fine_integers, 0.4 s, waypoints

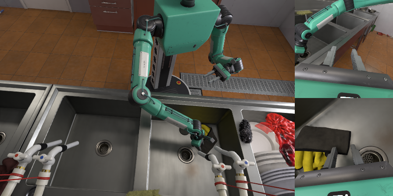R 682 -48 60, 33 31 -89, 68 -73 0, 36. L 366 76 332, 12 -97 -22, -99 -12 1, 40. Camera 875 -512 1089, -52 20 -83, 30 95 4
68174,-4783,5993,-26982,-10647,-6430,3638,36601,7555,33242,14663,-12955,11722,3971

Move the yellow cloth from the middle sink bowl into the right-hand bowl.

67286,-6230,5529,-22922,-16448,-5340,3638,36598,7554,33236,14664,-12957,11721,3971
